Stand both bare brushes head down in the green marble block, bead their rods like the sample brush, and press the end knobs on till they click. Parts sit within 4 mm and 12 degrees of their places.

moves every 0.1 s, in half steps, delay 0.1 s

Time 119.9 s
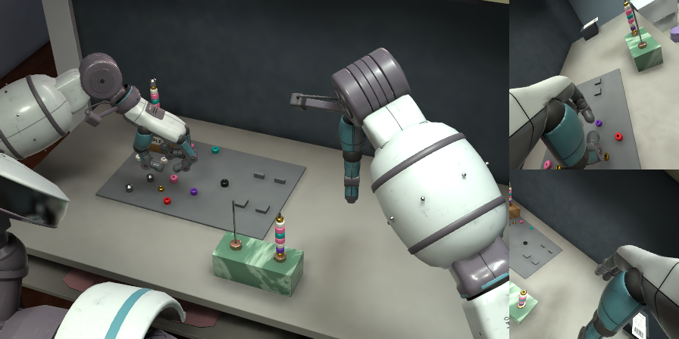C537 R539691501500600499527501596119t521486652i530630654m506630655e580699393 L447751578502600500401502510006t524461633i526423636m509446593e325728534

L476554525
L491536510
hold
hold
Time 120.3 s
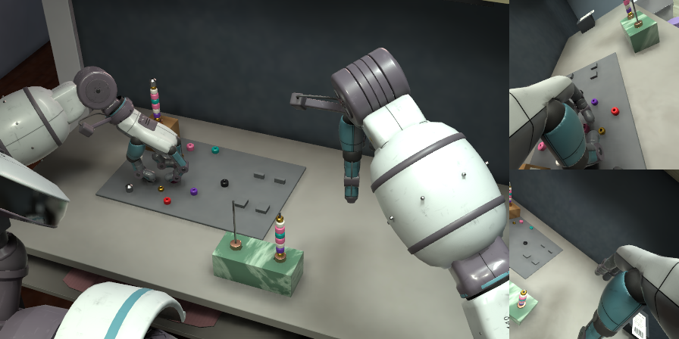C537 R539690501500600499527501596119t521486652i530630654m506630655e580699393 L444759581502600500401502510006t524461633i526423636m509446593e324731532

hold
L499502498
L500508496
L499514492
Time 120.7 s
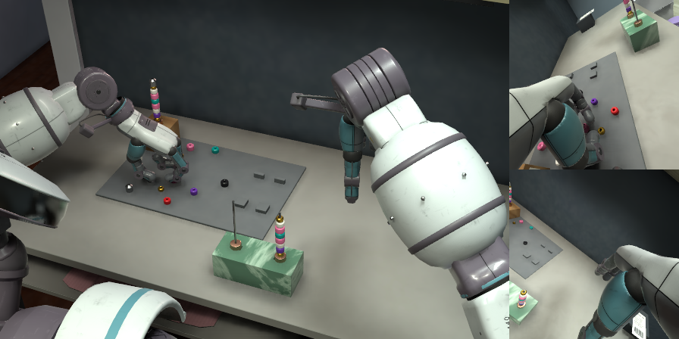C537 R539690501500600499527501596119t521486652i530630654m506630655e580699393 L444760581502600500401502510006t524461633i526423636m509446593e323731532

L499520492
L500524496e494506496
L499522498
L500514500
